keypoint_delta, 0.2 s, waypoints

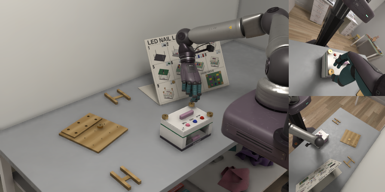R 219 754 1345, 0 100 0, 20 1 -98, 26, tips 15 26 124, 24 67 125, 6 67 126, -10 40 64, -22 39 58. Base. Camera 891, 2 49 87, 100 -3 0

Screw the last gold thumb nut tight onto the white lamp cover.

R499493500500500504502500496t500500500i500500500m500500500r500500501l501500502 B500500500
